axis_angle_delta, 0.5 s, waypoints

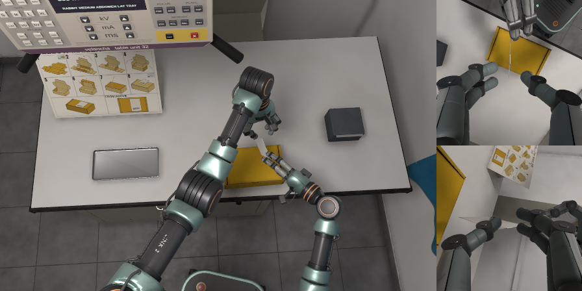R 570 -28 1051, 51 83 -23, -1 27 96, 20, tips 0 -19 146, 12 17 147, -12 18 146. L 634 13 1113, -16 -20 -97, -61 79 -6, 30, tips 0 24 145, 12 -23 147, -12 -23 147. Base. Camera 171 57 2234, 33 7 -94, 22 -98 1

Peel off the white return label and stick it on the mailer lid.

right position: 0.0 0.0 0.0; rotation: 0.50 -0.86 0.11 0.2; gripper: 2.0; thumb: 0.0 0.0 0.0; index: 0.0 0.0 0.0; middle: 0.0 0.0 0.0
left position: -1.1 -1.1 -4.6; gripper: 3.1; thumb: 0.0 0.0 0.0; index: 0.0 0.0 0.0; middle: 0.0 0.0 0.0
base: 0.0 0.0 0.0
